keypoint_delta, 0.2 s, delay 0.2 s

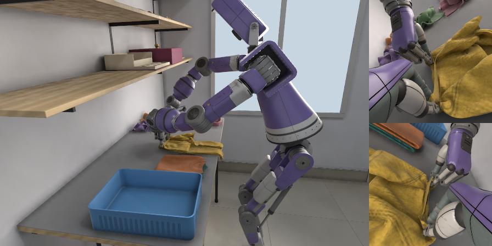R -119 543 1357, 0 100 0, -48 0 -88, 0, tips 14 39 125, 17 52 126, 6 45 63, -10 43 56. L -149 541 1240, 0 100 1, 2 1 -100, 0, tips 16 -37 126, 17 -53 126, 6 -45 62, -10 -43 55. Base. Camera 569, -1 32 95, 100 3 0

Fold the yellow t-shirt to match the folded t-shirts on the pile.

R493500503490500503490499502t503524491i503478490m500500500r500499501 L493502502490500499490500499t501476490i504523490m500500500r500500500
